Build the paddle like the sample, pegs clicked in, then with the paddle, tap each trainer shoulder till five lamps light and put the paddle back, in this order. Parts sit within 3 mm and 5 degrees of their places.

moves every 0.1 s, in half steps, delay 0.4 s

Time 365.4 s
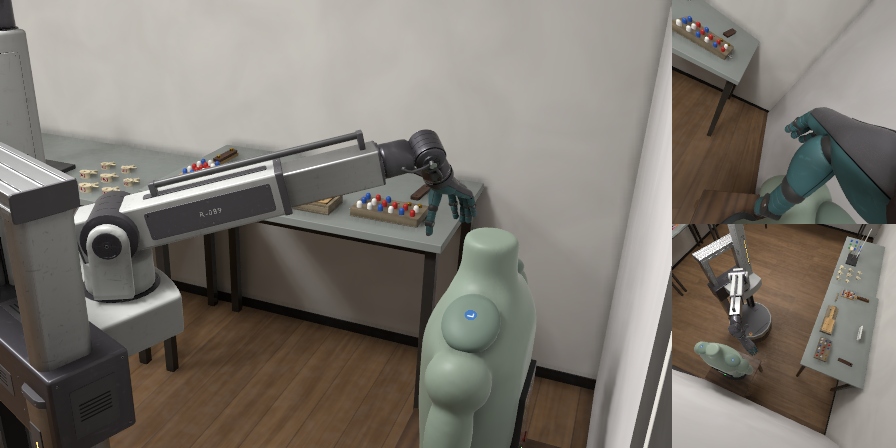C523 R566654620500600500568500573093t515490622i521603619m504605623r487605619l472601598e526609594

hold
R501500502 E509500
E533499
E567498
E601496
E626495
E638495
E633495
E613496
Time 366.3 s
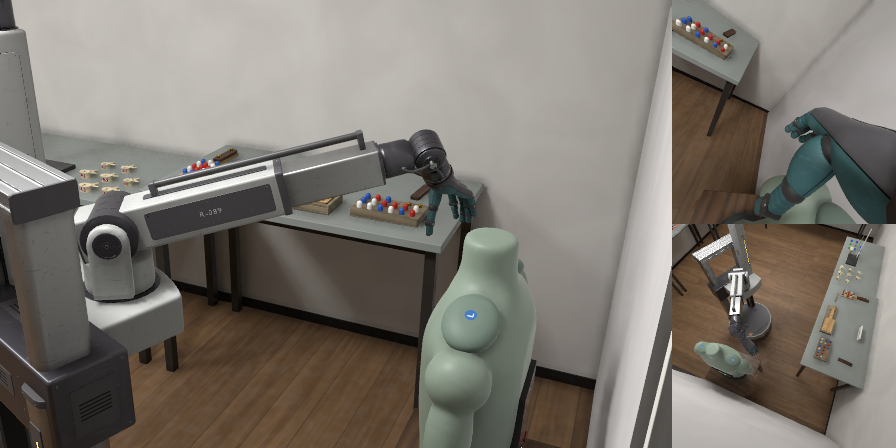C523 R566654620500600500568500573093t515490622i521603619m504605623r487605619l472601598e526609594

E579497
hold
hold
hold
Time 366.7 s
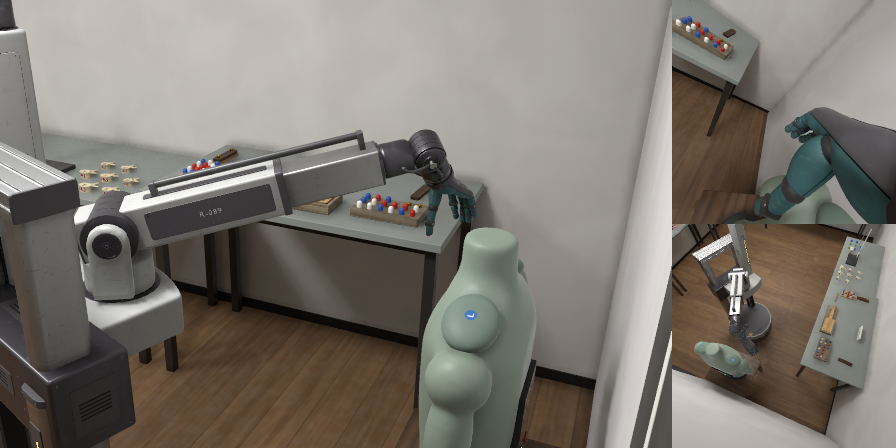C523 R566654620500600500568500573093t515490622i521603619m504605623r487605619l472601598e526609594

hold
hold
hold
hold
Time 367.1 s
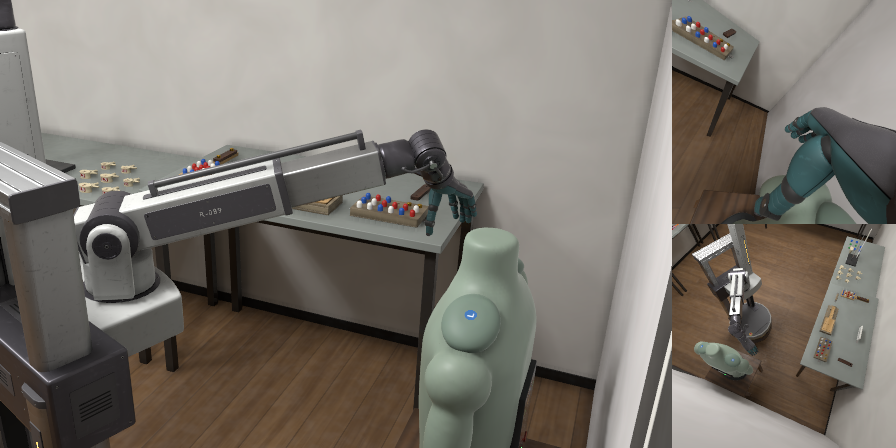C523 R566654620500600500568500573093t515490622i521603619m504605623r487605619l472601598e526609594

B502501500
B507503500
B515505500
R502502504 B524508500
B533512500
B541515500
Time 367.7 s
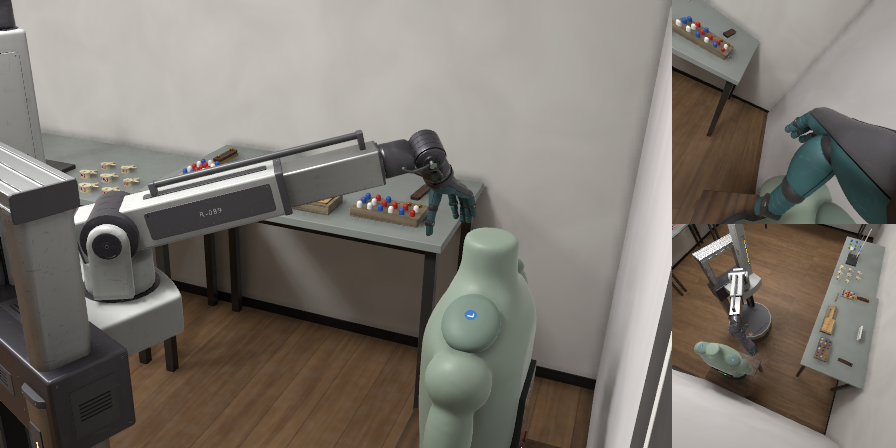C523 R566654620500600500568500573093t515490622i521603619m504605623r487605619l472601598e526609594

B547517500
B553519500
B558521500
B563522500
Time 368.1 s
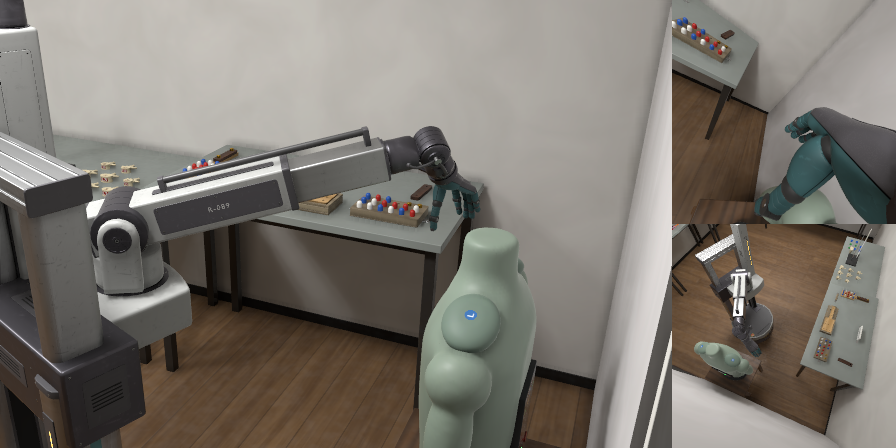C523 R570654629500600500568500573093t515490622i521603619m504605623r487605619l472601598e530609603

B566523499
B568524499
B569525500
B570525500
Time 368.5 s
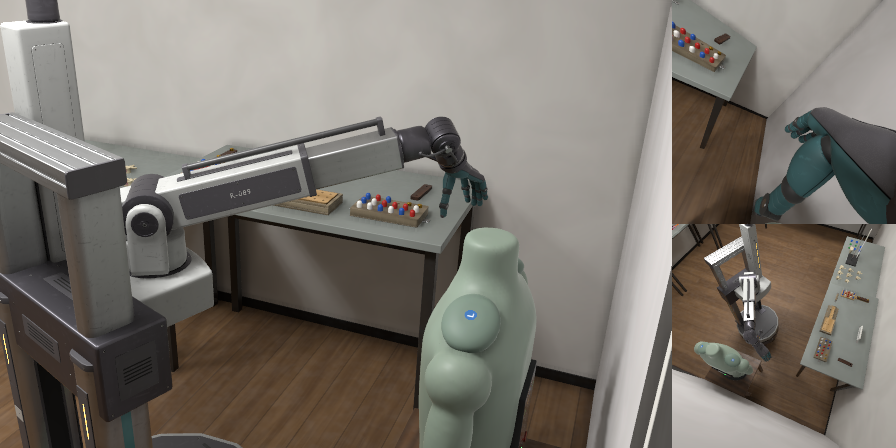C523 R581654653500600500568500573093t515490622i521603619m504605623r487605619l472601598e542609630

B569525500
B567524500
B563523500
B559521500
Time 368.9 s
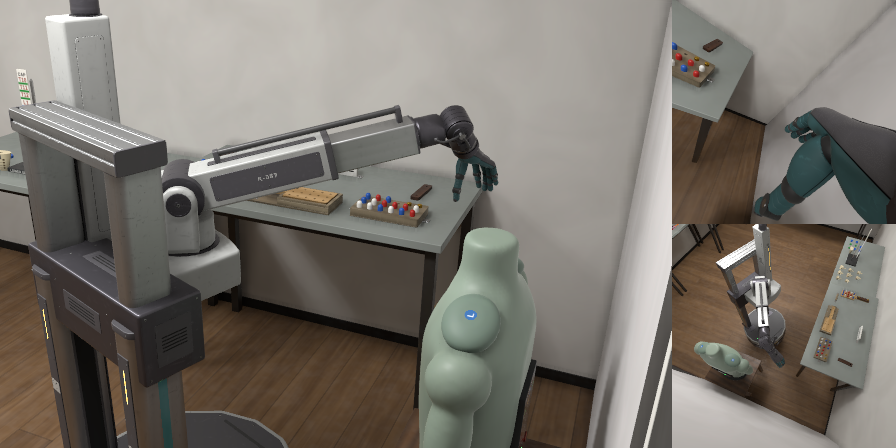C523 R591654677500600500569500573093t515490622i521603619m504605623r487605619l472601598e551609651

B554519500
B548517500
B541515500
B533512500
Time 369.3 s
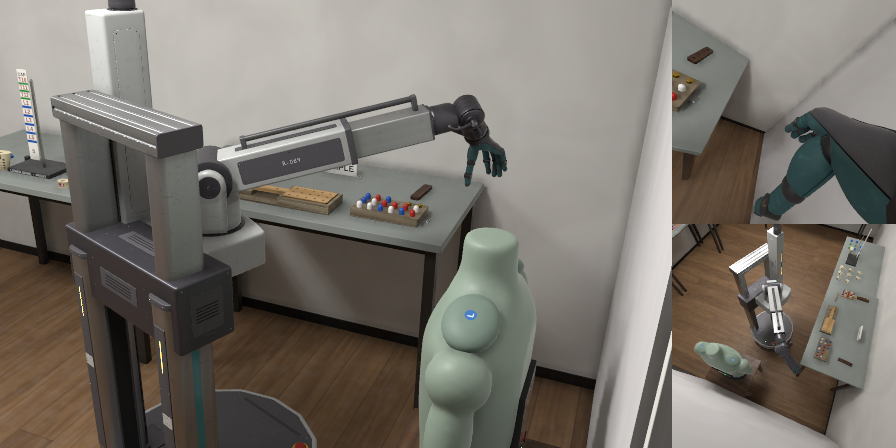C523 R603654704500600500569500573093t515490622i521603619m504605623r487605619l472602598e563609678

B525509500
B517506500
B509503500
hold
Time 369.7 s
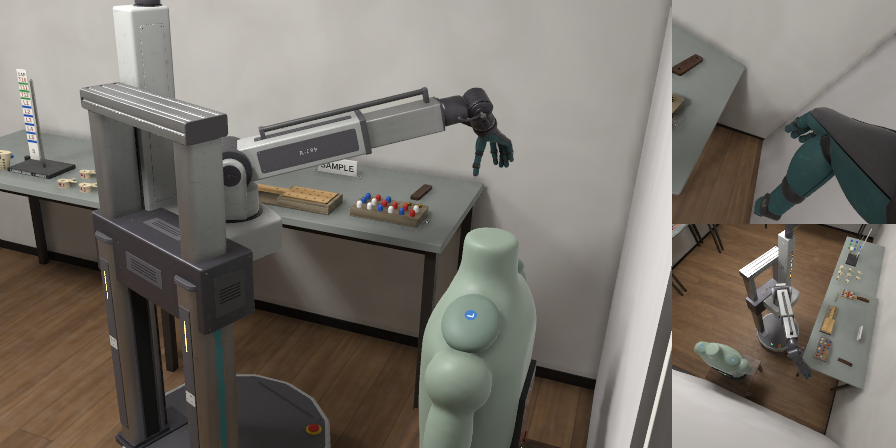C523 R612654724500600500569500573093t515490622i521603619m504605623r487605619l472602598e572609698

hold
hold
hold
hold
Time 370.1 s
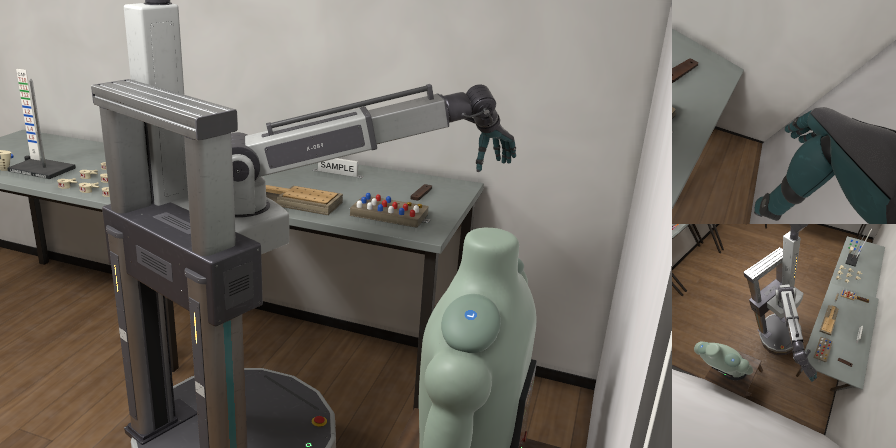C523 R615654732500600500569500573093t515490622i521603619m504605623r487605619l472602598e575609705

R501506502
R501516502e500516500
R501532502e500532500
R501544502e500544500
R501554502e499552498
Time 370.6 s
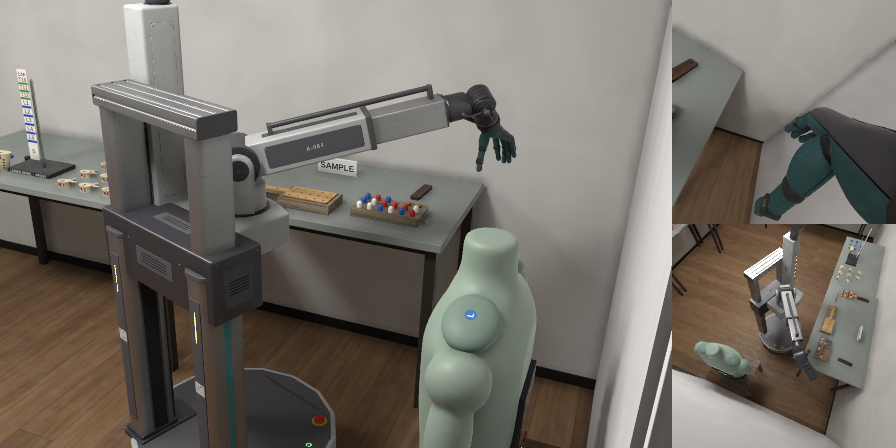C523 R615654731500600500569500573093t515490622i521603619m504605623r487605619l472602598e575609705

R500558500e497556499
R500554500e498552501
R501544502e500544500
R501544502e500544500
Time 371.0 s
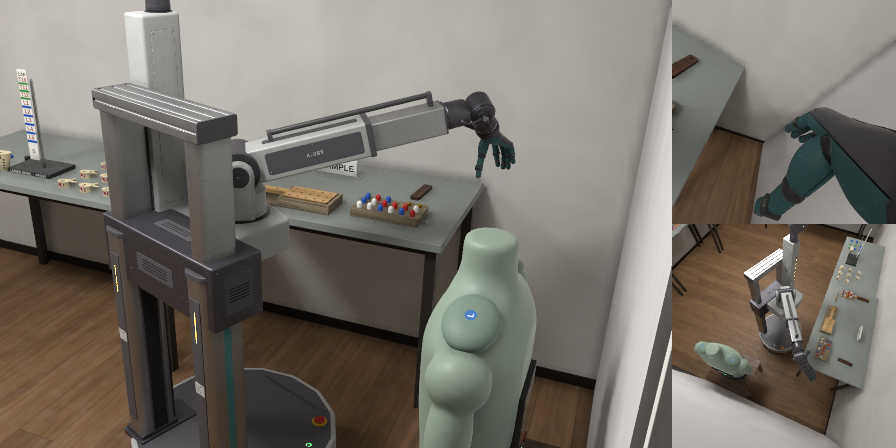C523 R615661731500600500569500573093t515490622i521603619m504605623r487605619l472602598e575618705

R501546502e500546500
R501546502e500546500
R501546502e500546500
R501540502e500540500
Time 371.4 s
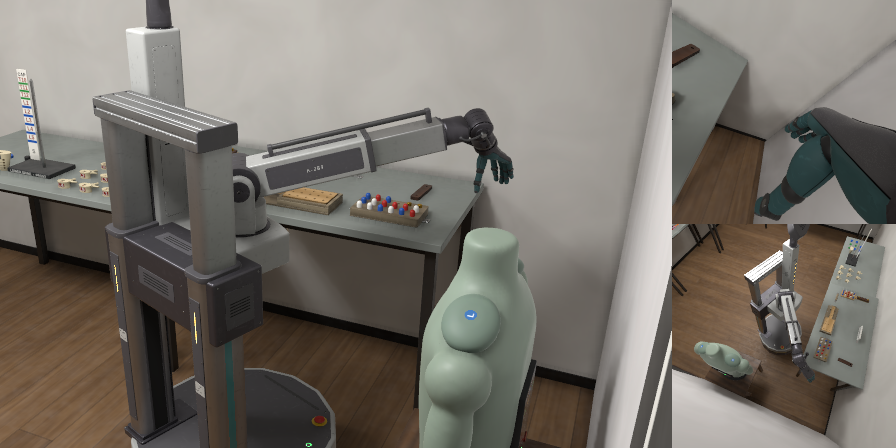C523 R615671731500600500569500573093t515490622i521603619m504605623r487605619l472602598e575626705

R500528500e500530500
hold
hold
hold
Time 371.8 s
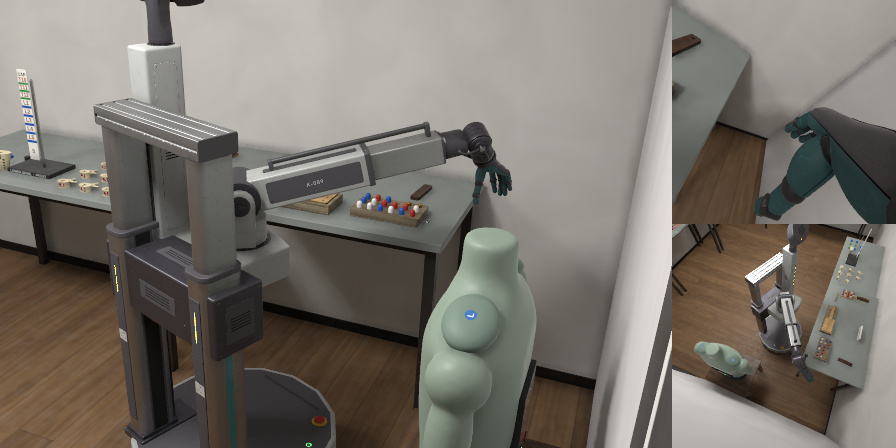C523 R615681731500600500569500573093t515490622i521603619m504605623r487605619l472602598e575636705

hold
R501502502
hold
Rr500499500
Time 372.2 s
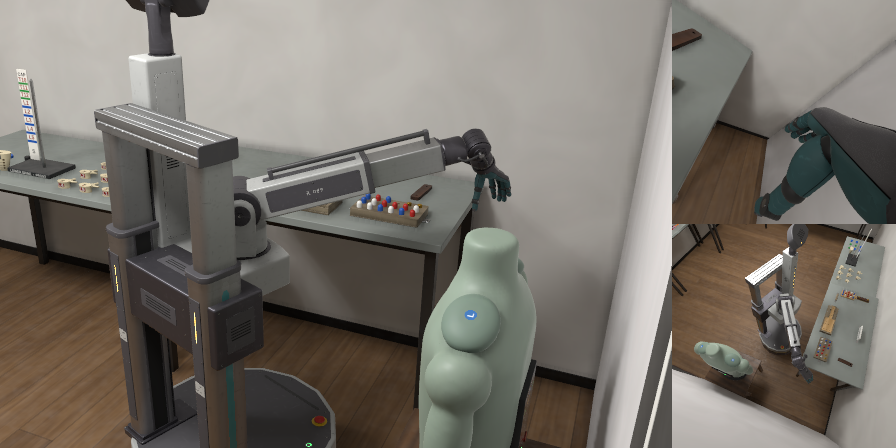C523 R615684731500600500569500573093t515490622i521603619m504605623r487605619l472602598e575639705

Ri501500500m501500500r500482503l500494503
Ri502500500m502500500r501452496l501474507
Ri502500500r502439475l507445495
Rr503450462l509442475
Rr503474464l507461467
Rr501491480l503486478
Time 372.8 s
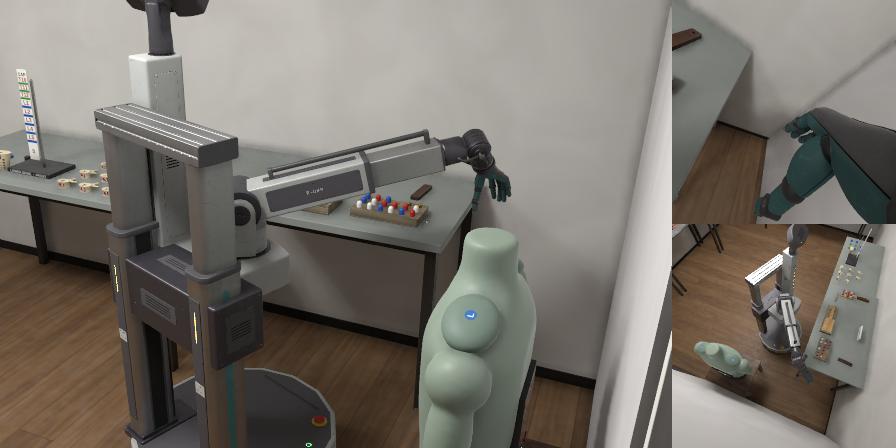C523 R615684731500600500569500573093t515490622i521603619m504605623r487600621l472600599e575639705

Rr501497492l503497490
R500500504500502500500t500502500i500499501m500498500r500499497l502499496
R495500524500508500500t500505500i500496502m500495500
R487502547500516500500t500508500i500493502m500492500
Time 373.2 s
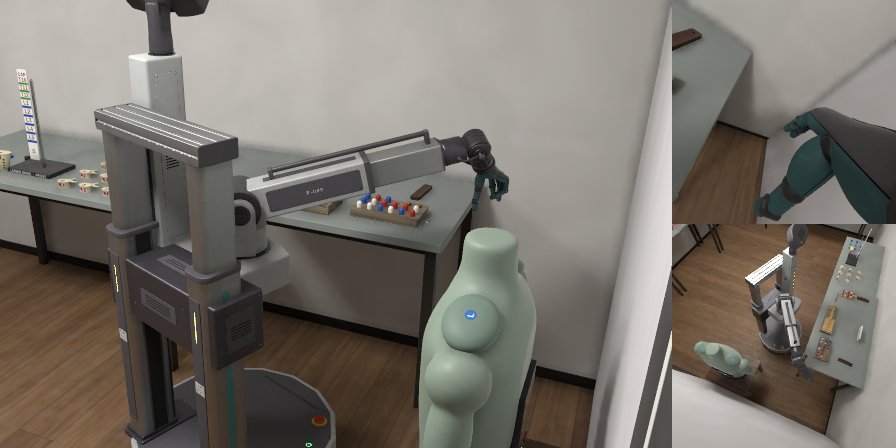C523 R615684731500600500569500573093t515490622i523603619m506605623r490534587l479536582e575639705

R478502572500526500500t500510500i500491503m500490500r500500499l501500499
R471502592500532500500t500511500i500490502m500489500
R467502602500536500500t500511500i500491502m501489500
R467504604500538500500t500510500i500491501m501490500
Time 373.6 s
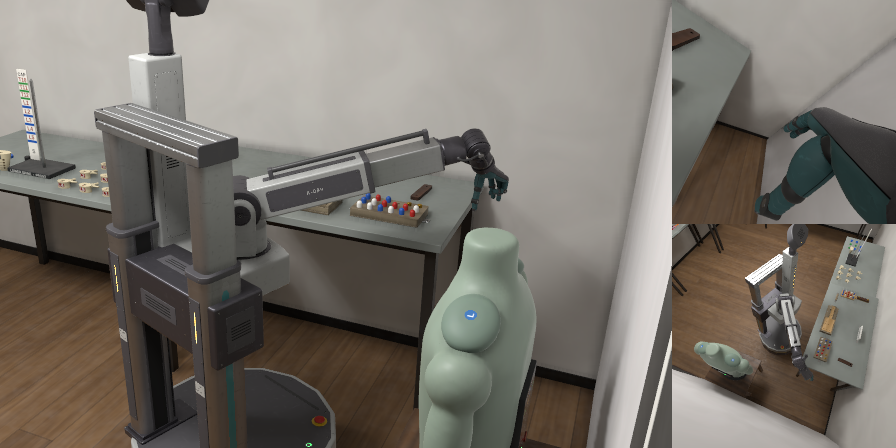C523 R615684733500600500570500571093t515492622i523602620m506603623r491532579l481533572e574639707

R469504604500538500500t500505500i500493500m500495500
R469502604500538500500t500499500m500497500
R467502604500538500500t500499500
R467502602500538500500t500501500
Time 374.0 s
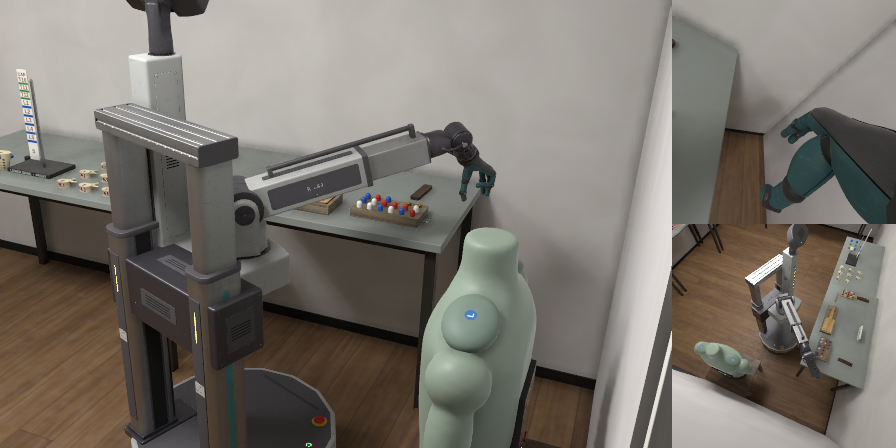C523 R609684750500600500584500554070t515505622i523590623m506590623r491532578l481532571e565640725

R469504604500538500500t500501500i500499501m500498500
R469504604500538500500t500508499i500496500m500495499r500499498l501500499
R469504604500536500500t500502500i501500500m499500500r500500499l501500500
R468502602502536499500i500501500m500502500
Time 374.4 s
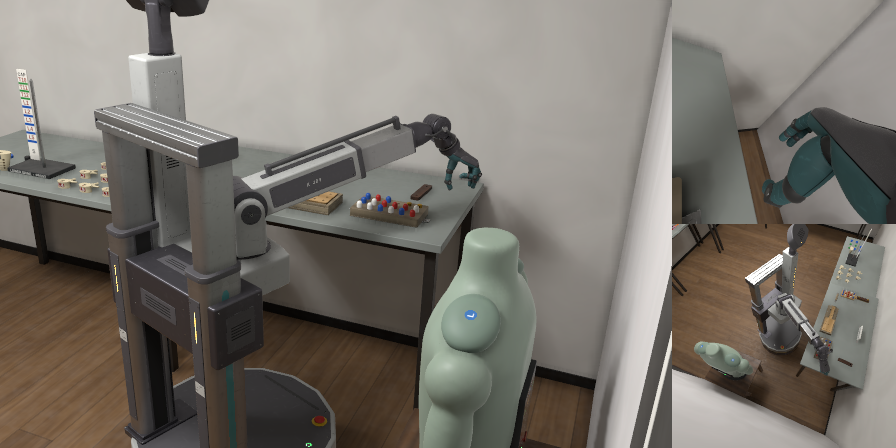C523 R602685771500600500596500530060t515509622i523583623m506584623r491532578l482532571e556640748

R468502602502538499500
R468504602500538500500i500501500m500501500
R469504604501538502500
R468504602501538502500
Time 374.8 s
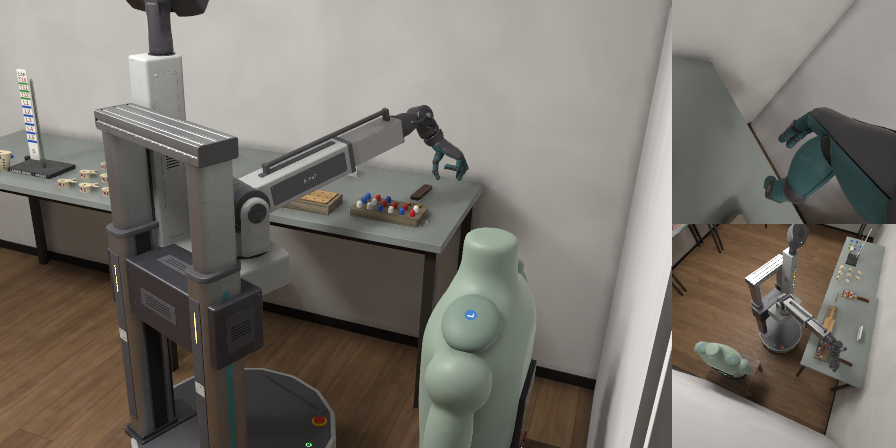C523 R596685793500600499600500503052t515514622i523581623m506581623r491531578l482532570e549640773

R471510592500536500500
R476520579500532500500
R484536556500522500500
R489550537501512502500
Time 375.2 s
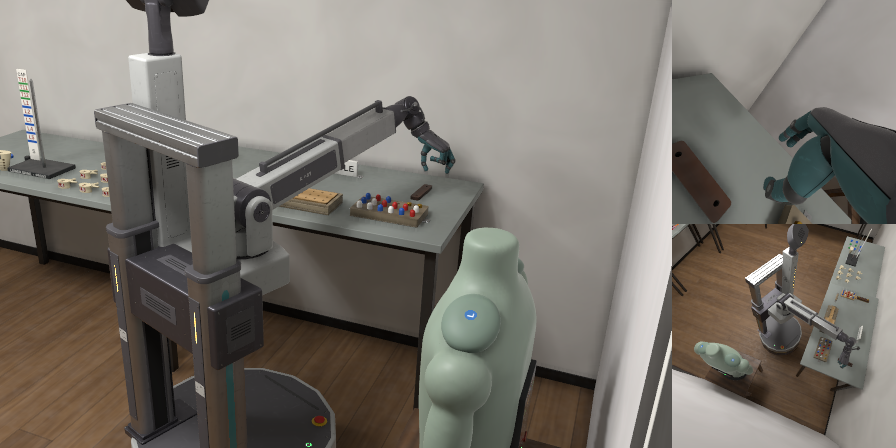C523 R589686814500600500597500476056t515512622i524583623m506583623r491532578l482532570e544641799

R494554518
R500548506
R502530499
R502512499
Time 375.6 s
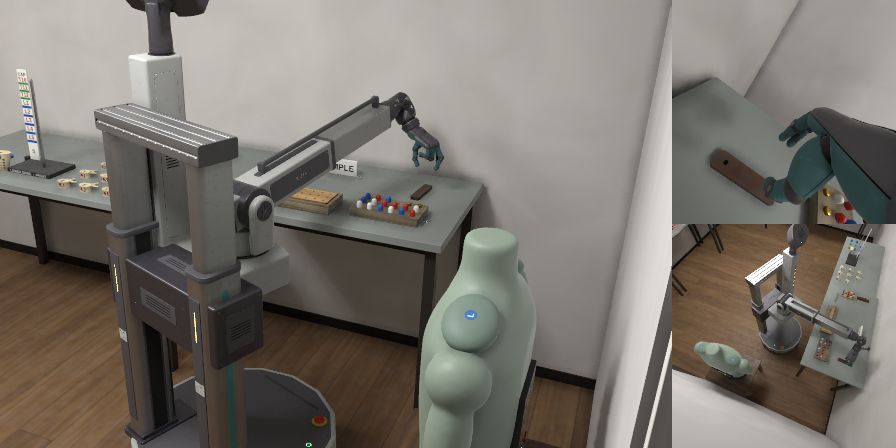C523 R583690831501600500589499454056t515512622i524583623m506583623r491532578l482532570e542644820

hold
hold
hold
hold
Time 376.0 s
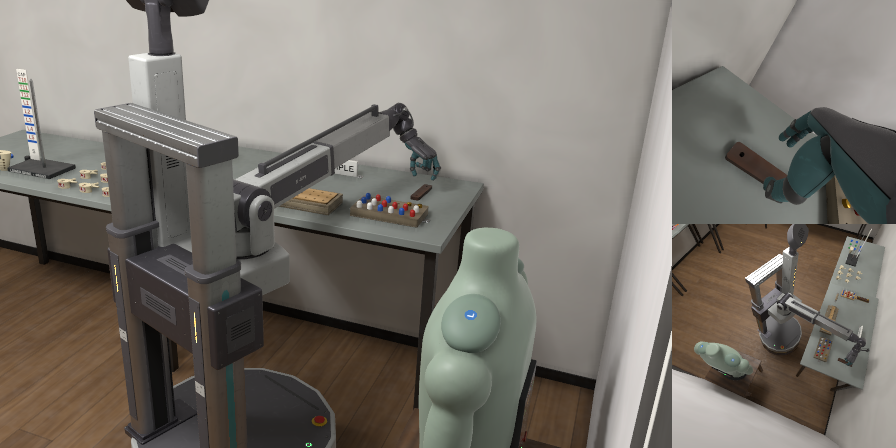C523 R583700833500600500588500453056t515512622i524583623m506583623r491532578l482532570e542652823

R502498499
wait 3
R501516497
R498532496
R496540495
R496534495
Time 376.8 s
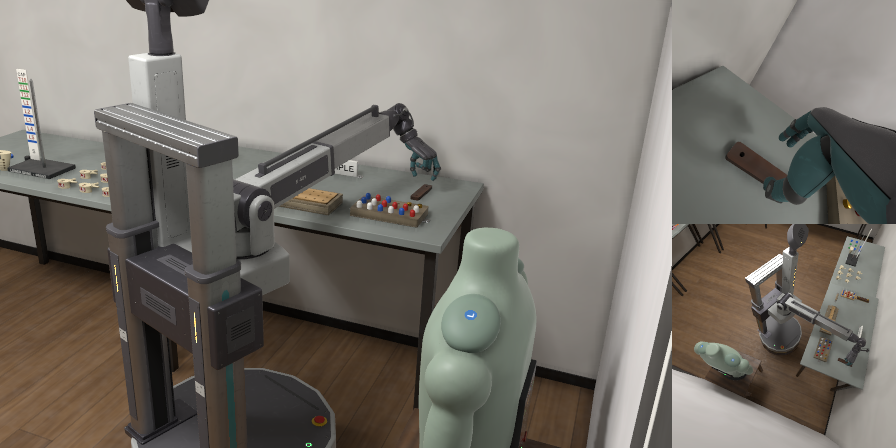C523 R583700833500600500588500453056t515512622i524583623m506583623r491532578l482532570e542652823

R498520496
hold
hold
R500500500
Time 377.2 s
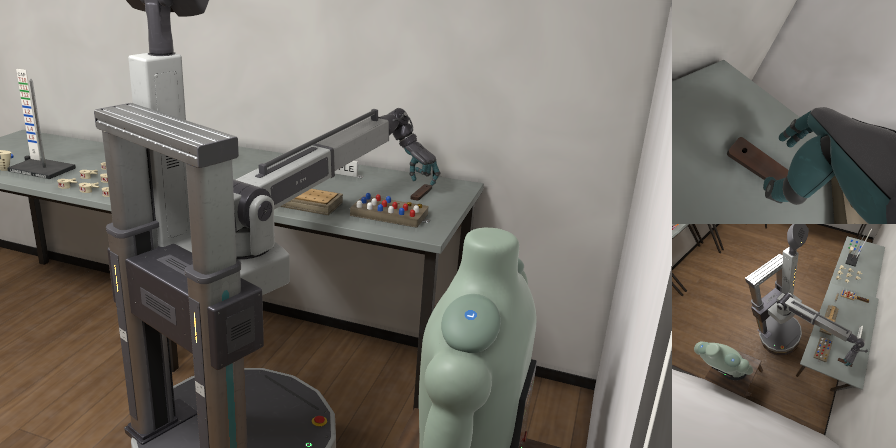C523 R582705833500600500588500453056t515512622i524583623m506583623r491532578l482532570e541657822

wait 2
R502514499t500502500m500498500
R500526500t500506500i500496500m500495500
R499528498t500509500i500492500m500492500
R499522498t500510500i500490500m500490500
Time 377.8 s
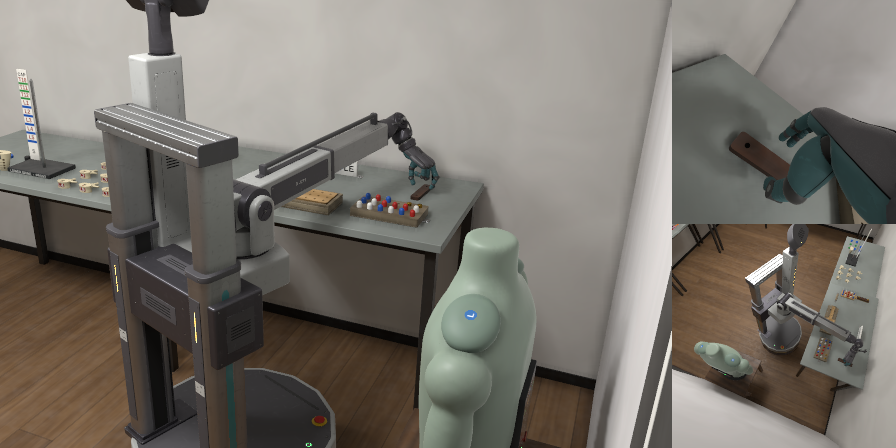C523 R582707832500600500588500453056t515512622i524583623m506583623r491532578l482532570e541659822

R502512499i500490500m500489500
Rm500490500
Rt500503500i500493500m500495500
R500500500t500499500i500498500m500499500
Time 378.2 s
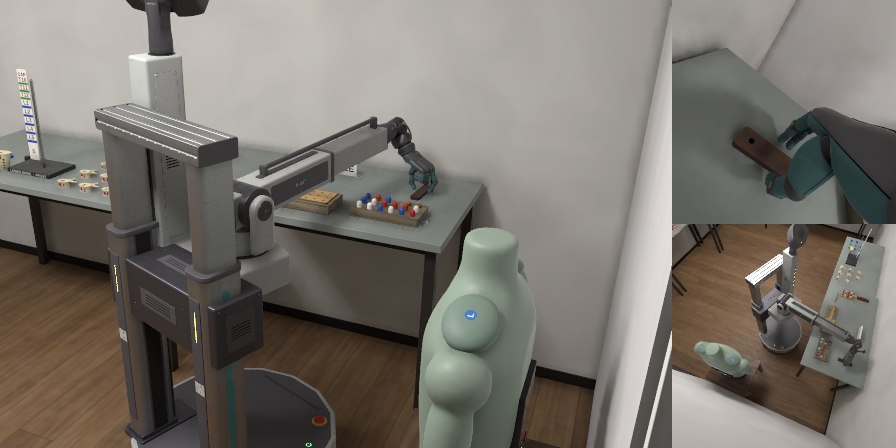C523 R581712832500600500588500453043t515519622i524577623m506577623r491532578l482532570e541662822

Rt500507497i499496499m500497498r500499498l501500499
Rt501514495i499494498m500494497r500499496l501499496
Rt501518494i499492498m500492497r500499496l502499496
R502500499t501516495r500499496l502499496
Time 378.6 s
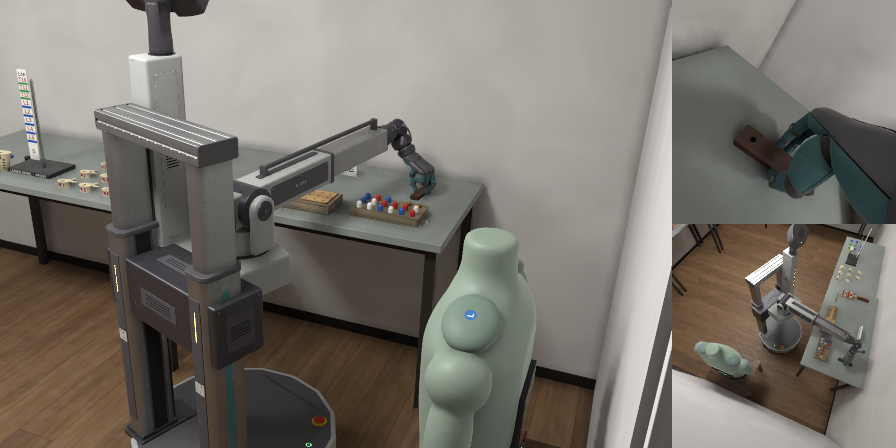C523 R581713832500600500588500453030t515523623i524568623m506568623r491532578l482532570e541664822

Ri499490498m500491497r500499496l502500496
Rr500499496l501499496
Rr500499496l501499496
R502498499t502516495i499491498m499491497r500499496l501500496
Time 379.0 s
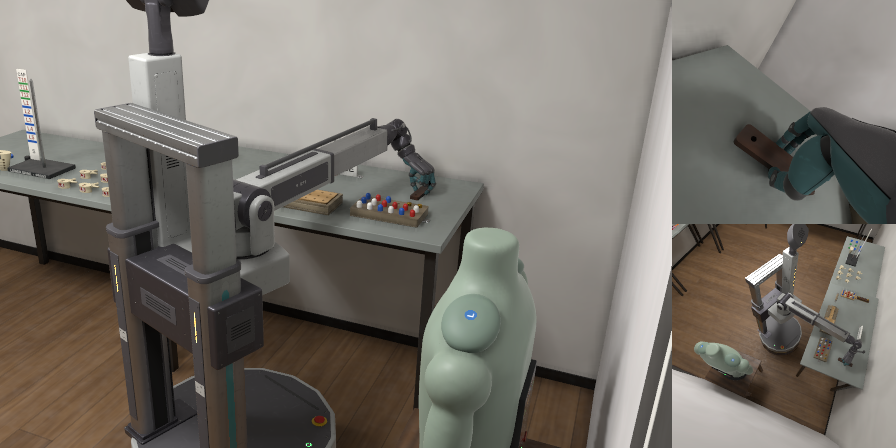C523 R581713832500600500588500453027t515525621i523568623m506568622r491531575l483531566e541664822

R502484499500498500500r500499496
R500466500500496500500r500499496l500500498
R499442498500488500500r500500496l500500498
R499424498500478500500
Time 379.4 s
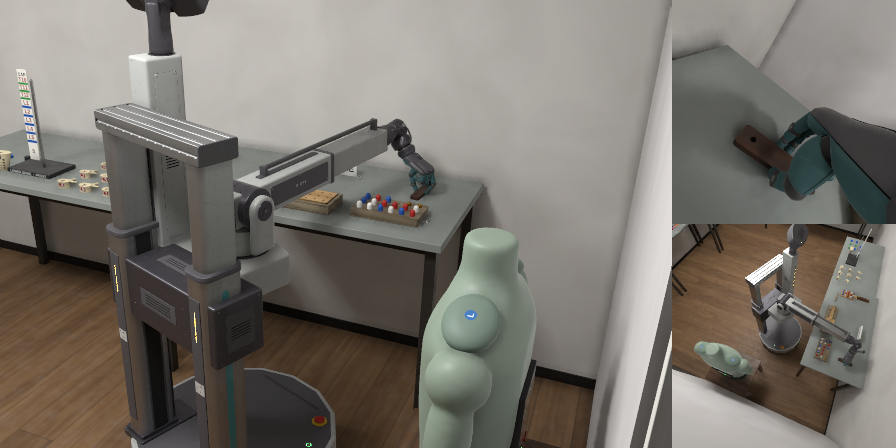C523 R581713832500600500588500453027t515525621i524567623m507567622r492529570l483530561e541664822

R502406499500470500500
R498398501500466500500r500500497
R486402502500466500500
R467416503500464500500
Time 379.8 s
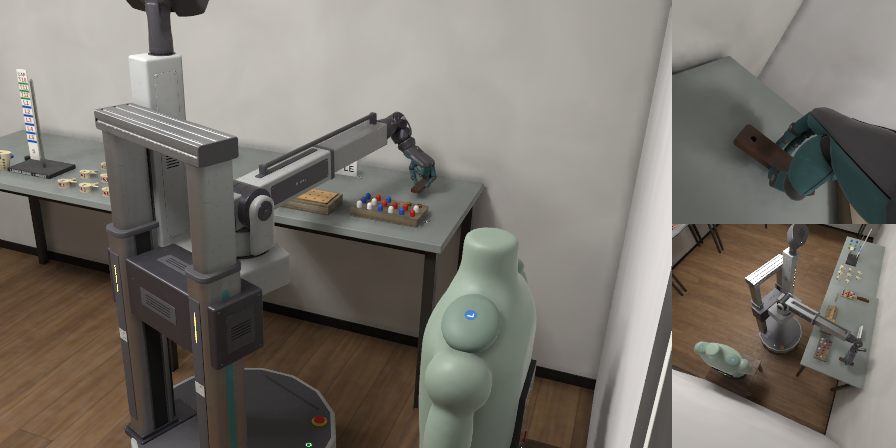C523 R581705832500600500591500458027t515525621i524567623m506567622r492528566l483530557e540658821

R443438508500464500500
R421460513502464499500
R405482515500464500500
R397494517500466500500
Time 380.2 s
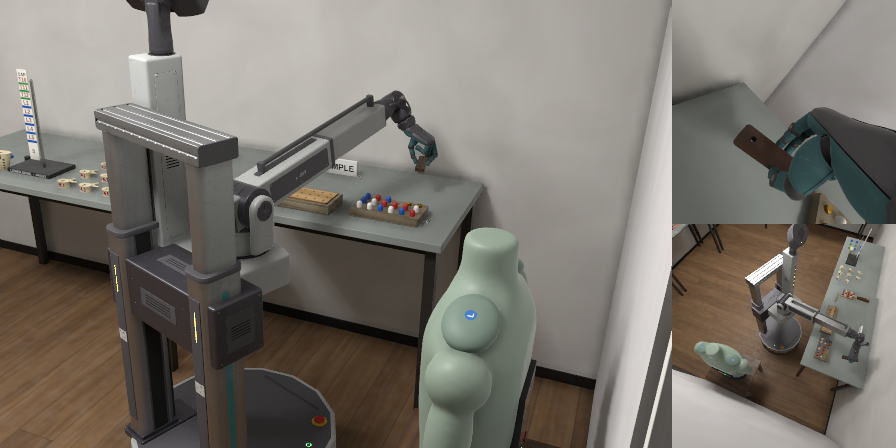C523 R579685833500600500598500481027t516525621i524567623m506567622r492528565l483530557e538641815

R395500517501466502500
R393502518501466502500
R393500518501466502500
R393500518501466502500
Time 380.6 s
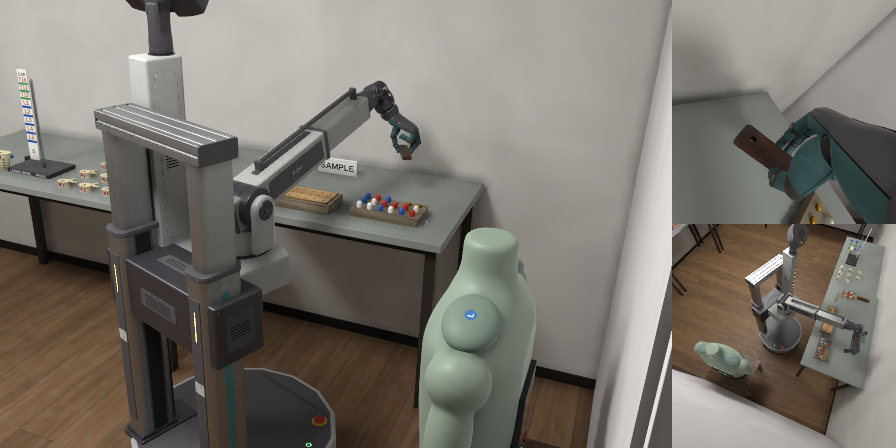C523 R562677835501600499600499507027t516525621i524567623m506567622r492528565l483530556e524633810

R395500517501466502500
R395500517500466500500
R395500517500466500500
R395500517501468502500
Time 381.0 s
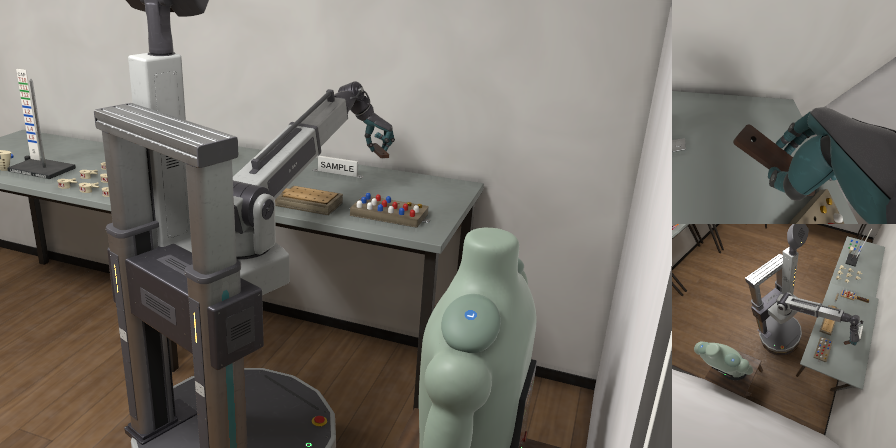C523 R539678839501600500595500531027t516525621i524567623m506567622r492528565l483530556e505634806

R395500517499468503500
R395500517499466503500
R395500517501466502500
R395500517501466502500
